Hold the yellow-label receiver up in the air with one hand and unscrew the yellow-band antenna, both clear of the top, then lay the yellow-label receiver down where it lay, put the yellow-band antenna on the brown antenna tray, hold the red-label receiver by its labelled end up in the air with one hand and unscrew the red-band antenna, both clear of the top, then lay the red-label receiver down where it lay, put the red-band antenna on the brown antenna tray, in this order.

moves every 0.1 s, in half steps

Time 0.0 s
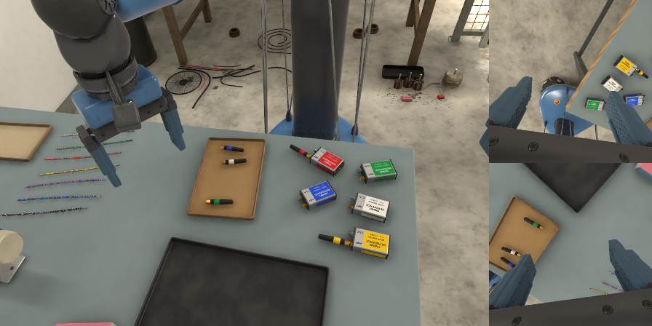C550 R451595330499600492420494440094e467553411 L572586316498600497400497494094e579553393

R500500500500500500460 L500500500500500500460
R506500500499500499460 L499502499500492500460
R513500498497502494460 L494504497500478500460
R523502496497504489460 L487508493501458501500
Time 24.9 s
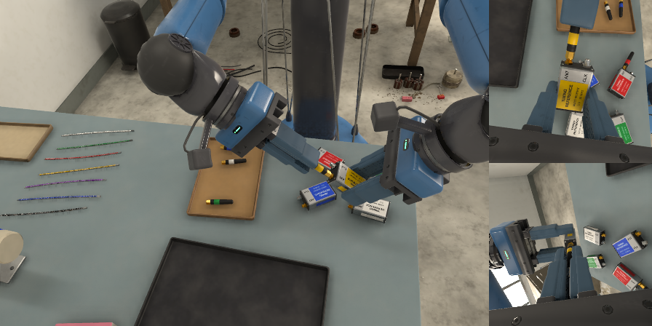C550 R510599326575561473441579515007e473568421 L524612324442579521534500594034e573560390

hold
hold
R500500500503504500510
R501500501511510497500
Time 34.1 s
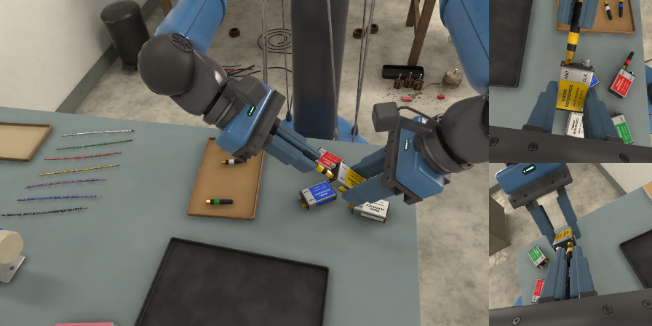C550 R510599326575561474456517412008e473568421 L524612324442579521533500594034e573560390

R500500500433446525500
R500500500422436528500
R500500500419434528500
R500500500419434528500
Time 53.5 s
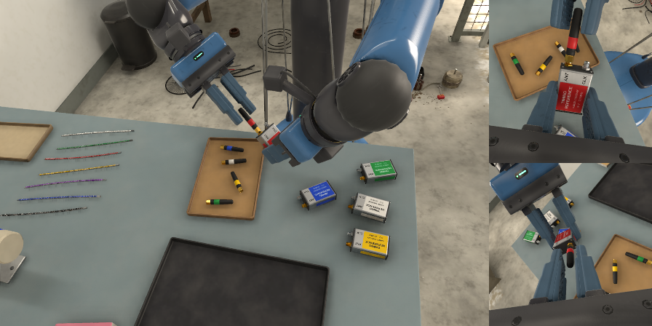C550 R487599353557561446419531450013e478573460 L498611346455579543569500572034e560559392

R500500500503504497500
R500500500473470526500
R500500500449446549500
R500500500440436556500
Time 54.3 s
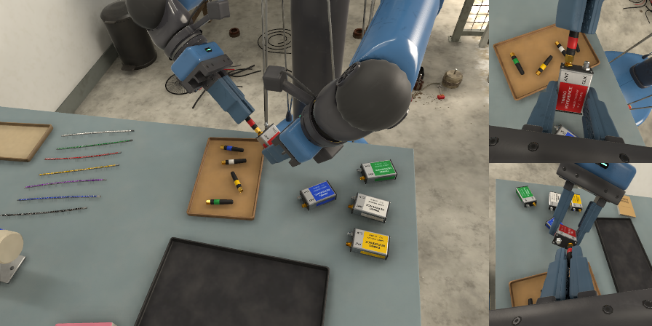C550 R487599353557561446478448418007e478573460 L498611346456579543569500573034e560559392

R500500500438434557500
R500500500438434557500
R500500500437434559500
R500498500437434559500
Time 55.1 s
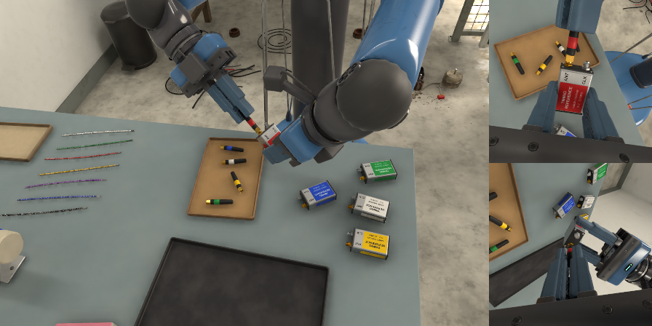C550 R487599353558561446580445524007e478573460 L498611346455579543569500573034e560559392

R500498500437434559500
R500498500437436559500
R500498500437434559500
R500500500438434557500
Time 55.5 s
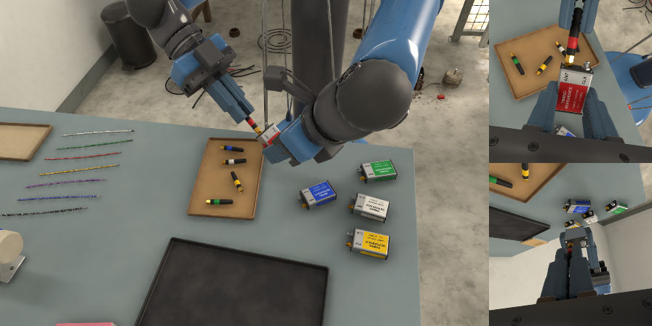C550 R487599353557561446565506576007e478573460 L498611346455579543569500572034e560559392

R500500500438434557500
R500498500437434559500
R499498501437434559500
R499498501438434557500
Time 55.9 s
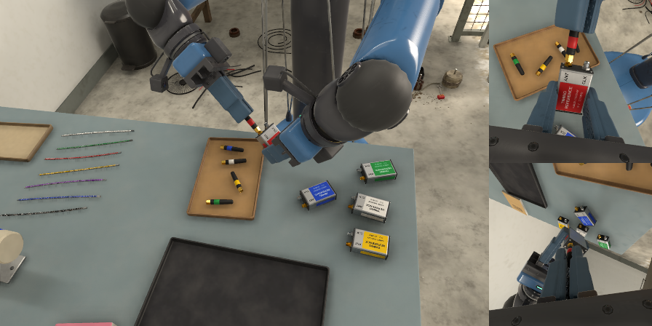C550 R487599353557562446507562578007e478573460 L498611346455579543569500572034e560559392

R499498501438434557500
R499496501437434559500
R499496501441438554500
R499498501464462532500
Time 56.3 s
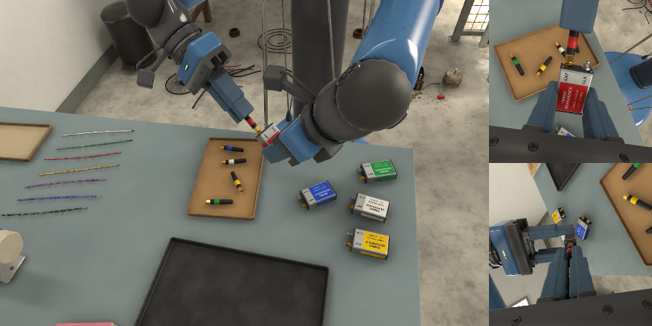C550 R487599353557562446446578531007e478573460 L498611346455578543569500572034e560559392

R499498501488488510500
hold
hold
R500500500503502497510
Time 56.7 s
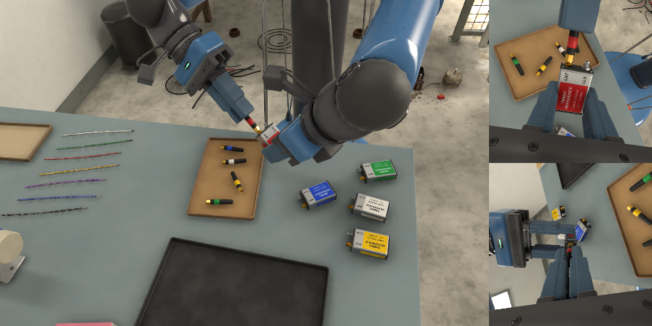C550 R487599353557561446440577524007e478573460 L498611346455579543569500572034e560559392

R501500499508510491500
R501500499530532471500
R500500500551554451500
R500500500560564444500
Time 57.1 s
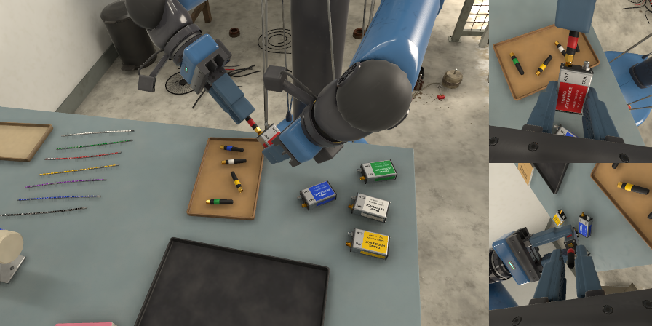C550 R487599353557561446474577559017e478573460 L498611346455579543569500572034e560559392

R501500501563566441500
R501500501563568441500
R500500500563566441500
R500498500563566441500
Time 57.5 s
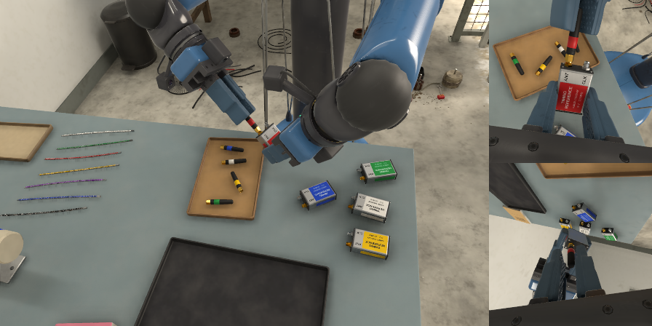C550 R487599353558561446540536584017e478573460 L498611346455579543569500572034e560559392

R500500500562566443500
R501500501562566443500
R501500501563566441500
R500498500563566441500
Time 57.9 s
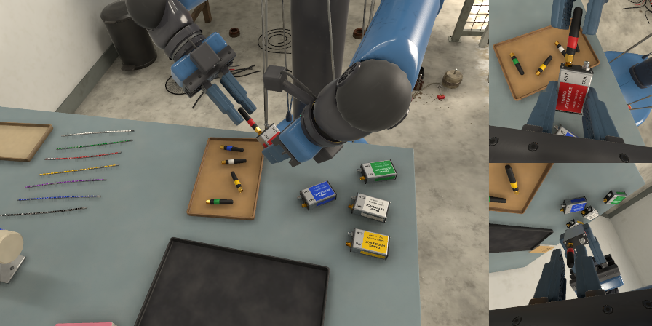C550 R487599353558562446580473554017e478573460 L498611346455579543569500572034e560559392

R500498500562566443500
R500500500560568441500
R500500500562568440500
R499500501563566441500
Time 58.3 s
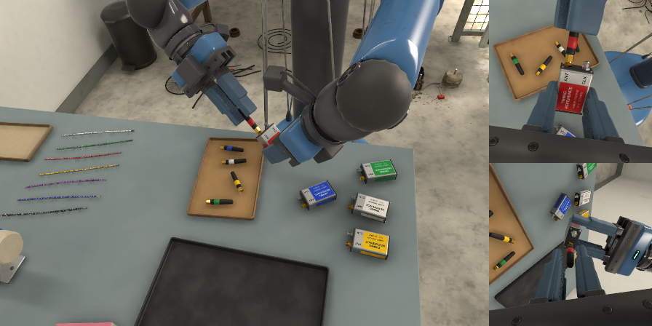C550 R487599353557561446567427488017e478573460 L498611346455579543569500572034e560559392

R500500500562564443500
R500500500562566443500
R500498500563566441500
R501498501562566440500
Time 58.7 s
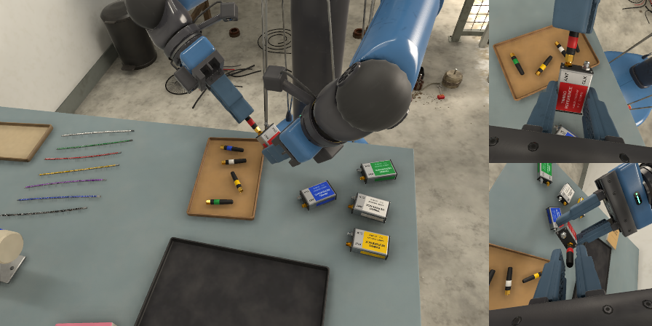C550 R487599353558561446511429430017e478573460 L498611346455579543569500572034e560559392

R500500500560566441500
R500500500562566443500
R500498500563566441500
R500498500563568441500
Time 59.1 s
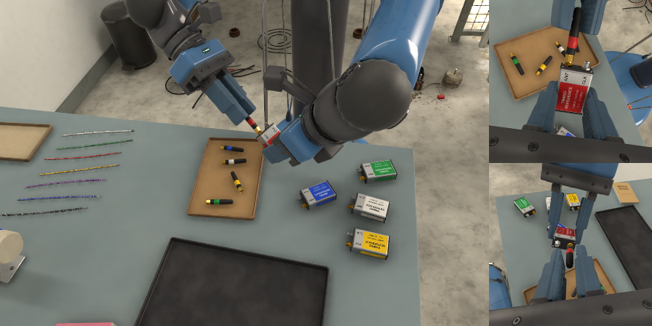C550 R487599353558561446447478418017e478573460 L498611346455579543569500572034e560559392

R500500500562568443483
R501500501562566443500
R501500501556560446500
R500500500533536468500
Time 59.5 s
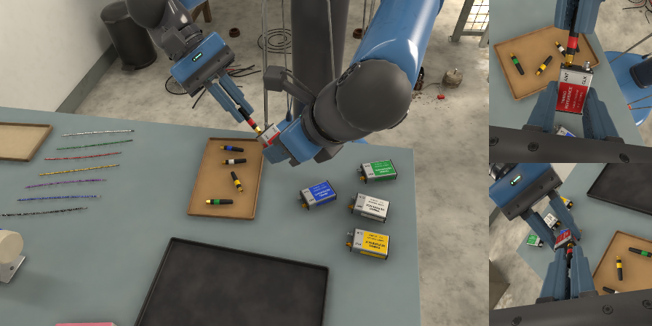C550 R487599353558561446419535454008e478573460 L498611346456579543569500572034e560559392

R499500501504504496500
R499498501473470526500
R500498500448446550500
R500500500438436557500
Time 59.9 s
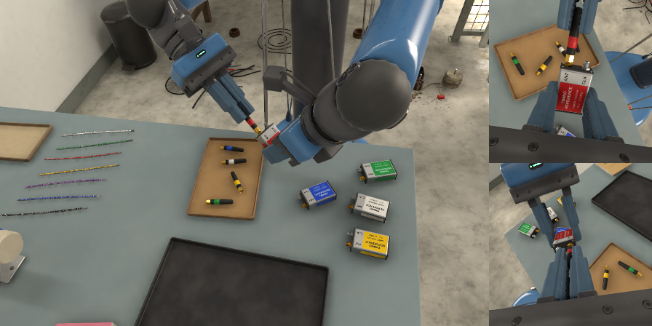C550 R487599353557561446430501428008e478573460 L498611346455579543569500572034e560559392

R500500500437434559500
R499500501438434560500
R499498501438434560500
R500500500438434557500
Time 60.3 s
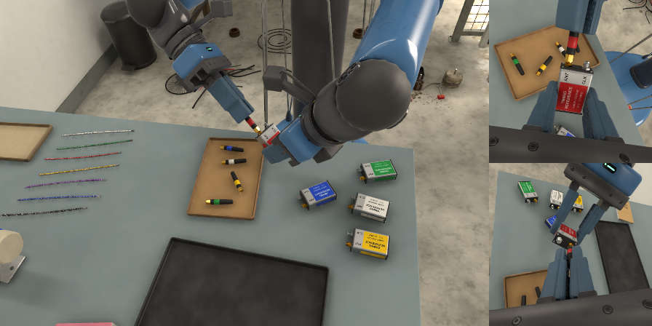C550 R487599353557561446485443419008e478573460 L498611346455579543569500572034e560559392

R500500500438434557500
R499498499437434559500
R500498500437434559500
R500498500437434559500
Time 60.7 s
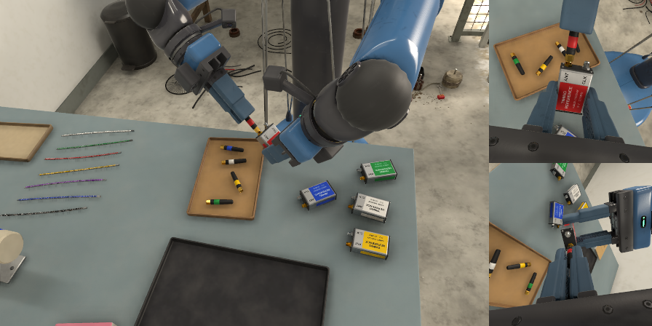C550 R487599353558561446550421464008e478573460 L498611346455579543569500573034e560559392

R500498500437434559500
R500498500437434559500
R500498500437434559500
R500498500437434559500
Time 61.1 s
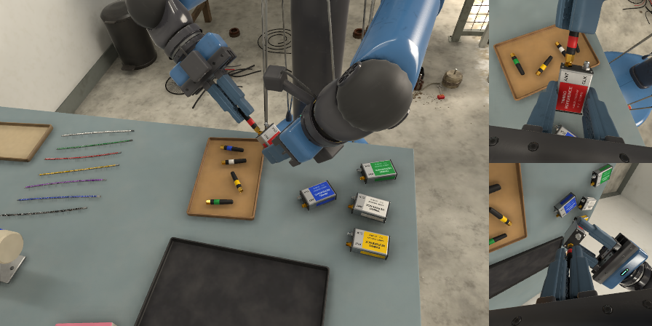C550 R487599353557562446582452532008e478573460 L498611346455579543569500573034e560559392

R500498500437434559500
R500498500437434559500
R500498500438434557500
R499498501438434557500
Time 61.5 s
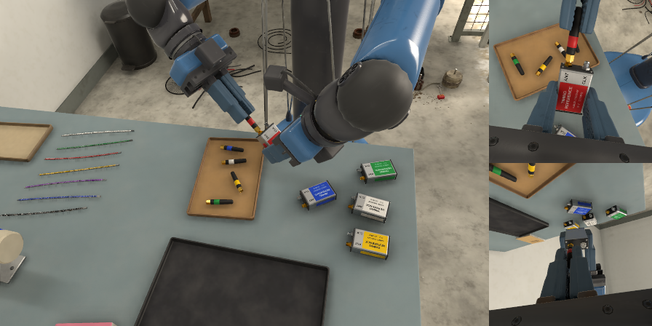C550 R487599353557562446560514579008e478573460 L498611346455578543569500572034e560559392

R499498501437434559500
R499498501437432559500
R499498501438432557500
R499498501438434557500
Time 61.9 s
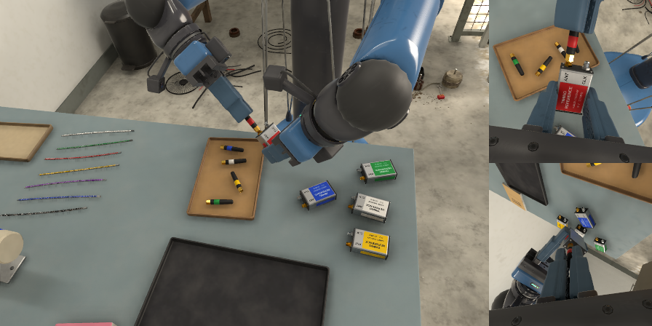C550 R487599353557562446498567575008e478573460 L498611346455578543569500572034e560559392

R499496501437434559500
R497496503437434559500
R497496503442438553500
R497496503464462532500
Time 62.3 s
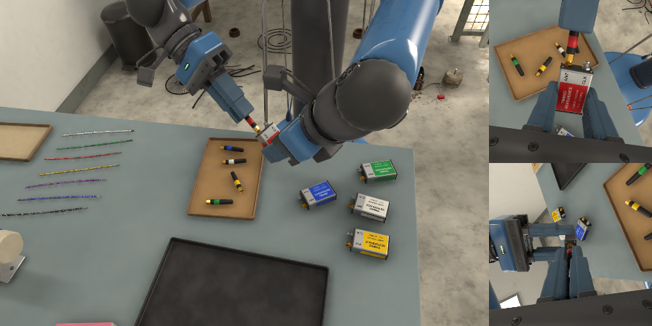C550 R487599353557562446442577527008e478573460 L498611346455578543569500572034e560559392

R499498501488486510500
hold
hold
R499498501503504497510
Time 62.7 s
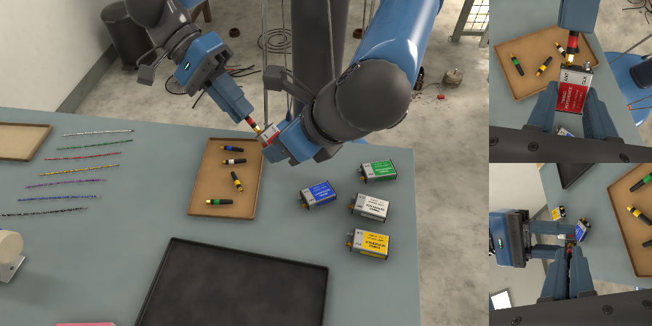C550 R487599353557561446440577524008e478573460 L498611346455578543569500572034e560559392

R501500501508510491500
R501500501529532472500
R500500500551554451500
R500498500562564443500
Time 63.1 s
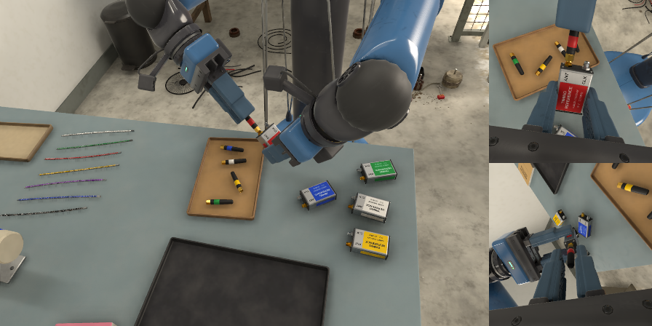C550 R487599353557561446473577558018e478573460 L498611346455579543569500572034e560559392

R500500500563566441500
R500500500563566441500
R501500501563566441500
R500498500562566443500
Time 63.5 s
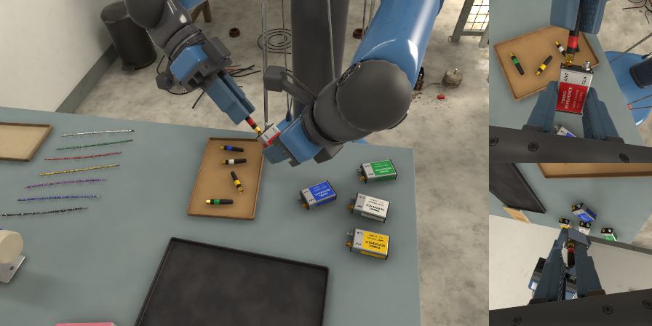C550 R487599353558561446539537584018e478573460 L498611346455579543569500572034e560559392

R500500500562566443500
R500500500562568443500
R501500501563568441500
R501498501562566440500
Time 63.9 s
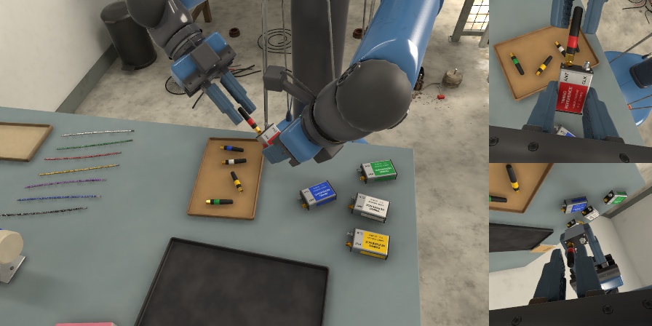C550 R487599353557562446580473554018e478573460 L498611346455579543569500572034e560559392

R500500500560566441500
R500500500562566443500
R500500500563566441500
R500498500562566440500
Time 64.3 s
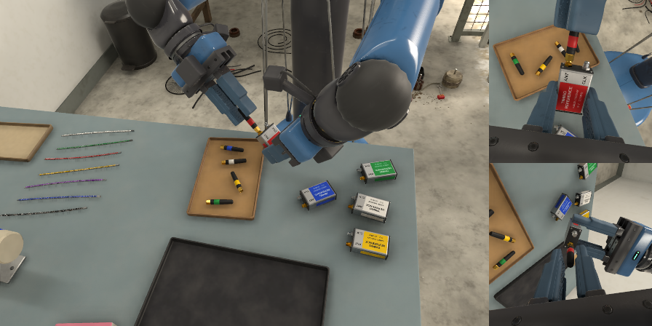C550 R487599353557561446567427489018e478573460 L498611346455579543569500572034e560559392

R500498500562566440500
R499500501562566443500
R499500501562566443500
R501500501563566441500
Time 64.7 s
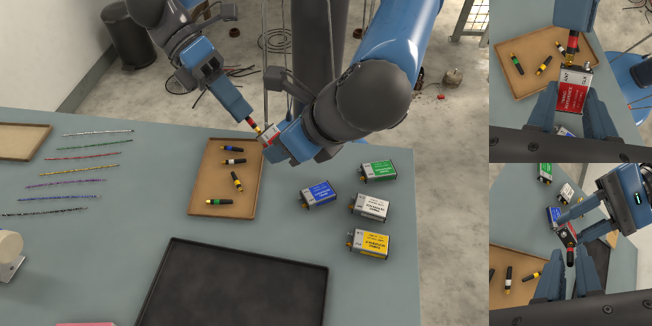C550 R487599353557561446511429431018e478573460 L498611346455579543569500572034e560559392

R501500501563566441500
R500498500562566443500
R500498500560566441500
R500500500560566441500
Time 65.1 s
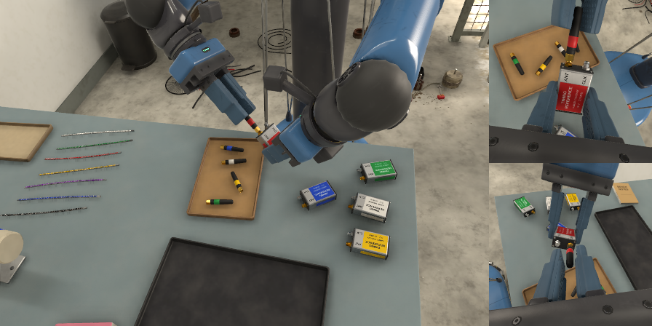C550 R487599353558561446448477418018e478573460 L498611346455579543569500572034e560559392

R500500500563566441482
R500500500563568441500
R500500500558562447500
R501498501533536468500
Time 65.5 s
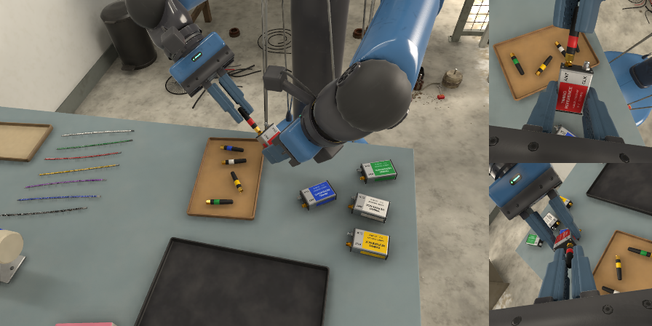C550 R487599353557561446419535454008e478573460 L498611346455579543569500572034e560559392

R500498500504504496500
R500498500473470526500
R500500500448446550500
R500500500438436557500
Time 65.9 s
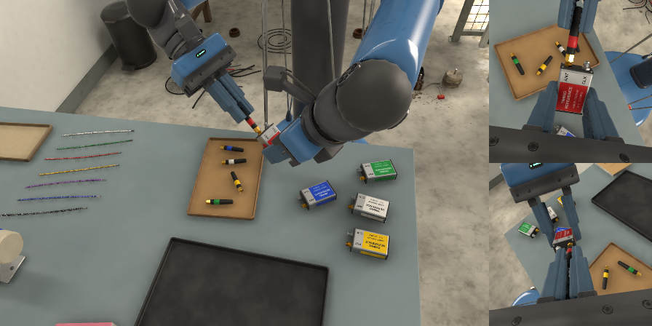C550 R487599353557561446430501428007e478573460 L498611346455579543569500572034e560559392

R500500500437432559500
R500498500438434557500
R500498500438434557500
R500500500437434559500
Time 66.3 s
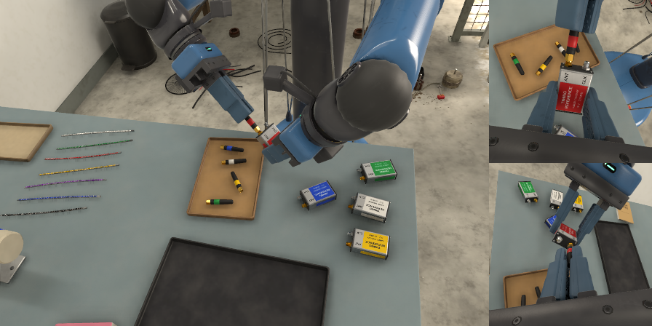C550 R487599353558561446486442420007e478573460 L498611346455579543569500573034e560559392

R500500500437434559500
R500500500437434559500
R500498500437434559500
R500498500437434559500
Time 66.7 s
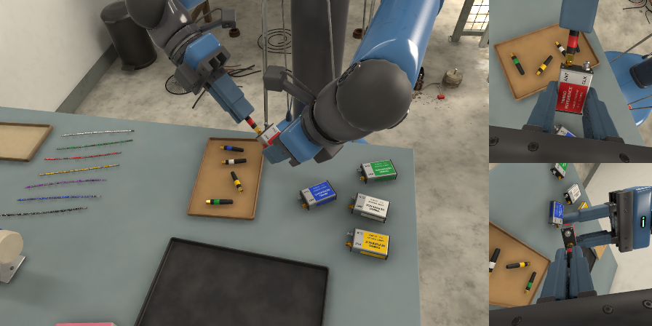C550 R487599353557561446550421464007e478573460 L498611346455579543569500573034e560559392

R500498500438434557500
R500500500438434557500
R500500500437434559500
R500498500437434559500
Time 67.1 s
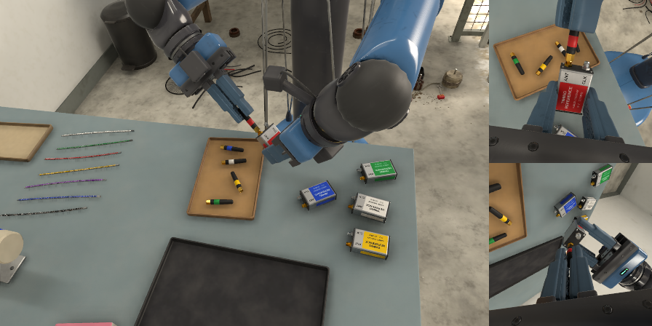C550 R487599353558561446581452532007e478573460 L498611346455579543569500573034e560559392

R500498500437434559500
R500498500437434559500
R500500500437434559500
R500498500437434559500
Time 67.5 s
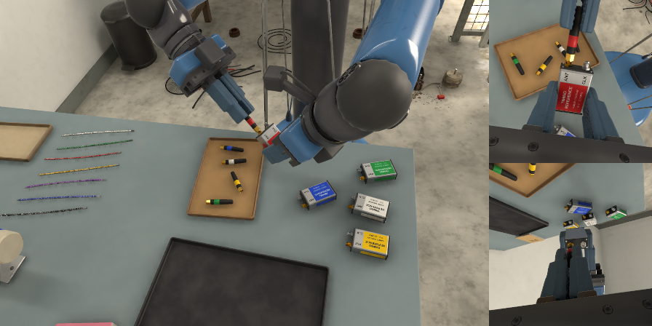C550 R487599353558561446559514579007e478573460 L498611346455579543569500573034e560559392

R499498501438434557500
R499498501438434557500
R499498501437434559500
R499498501437434559500
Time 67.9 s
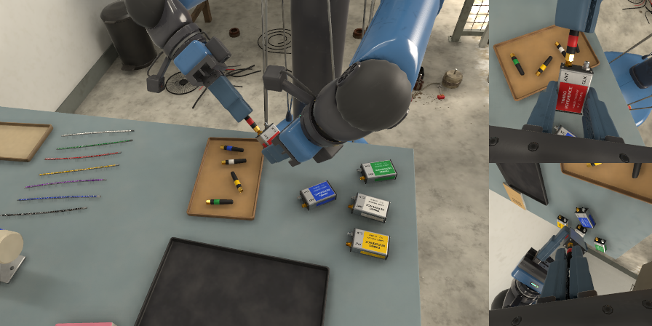C550 R487599353557562446498567574007e478573460 L498611346455579543569500572034e560559392

R499496501438434557500
R497496503438434557500
R497496503441438554500
R499498501463462534500
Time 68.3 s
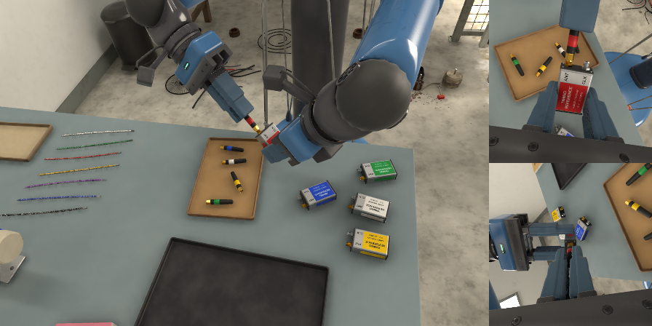C550 R486599354557562446442577527007e478573460 L498611346455578543569500572034e560559392

hold
hold
hold
R500498500503502497510
R500500500508508491500
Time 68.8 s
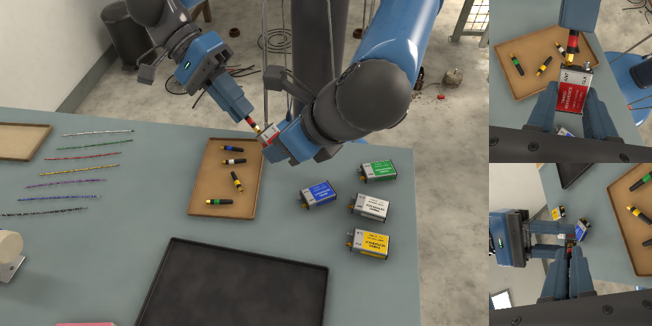C550 R487599353557562446441577524007e478573460 L498611346455579543569500572034e560559392

R500500500529532472500
R500500500551556451500
R500498500560566441500
R500500500563566441500
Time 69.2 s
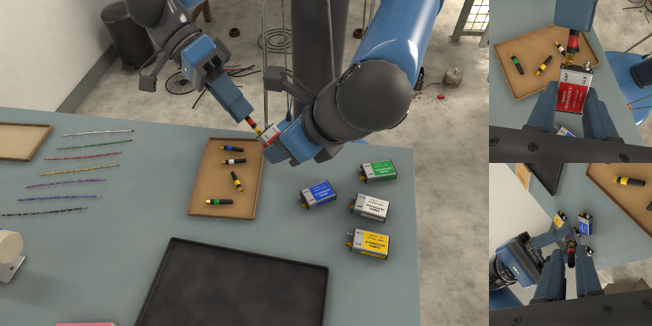C550 R487599353557561445482574564017e478573460 L498611346456579543569500572034e560559392

R500500500563566441500
R501500501562566443500
R501500501562566443500
R500500500562566443500
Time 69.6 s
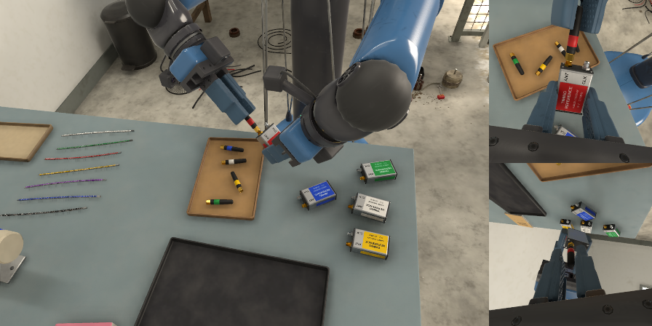C550 R487599353557561446547530583017e478573460 L498611346455579543569500572034e560559392

R500498500562566440500
R500498500562566440500
R500500500563566441500
R500500500562566443500
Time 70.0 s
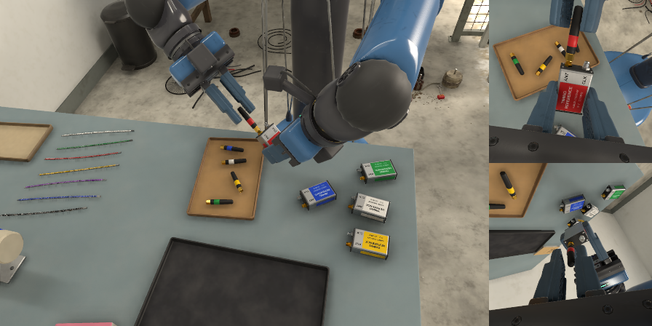C550 R487599353557561446581466547017e478573460 L498611346455579543569500572034e560559392

R501500501562566443500
R501500501563566441500
R500500500563566441500
R499498501562566440500
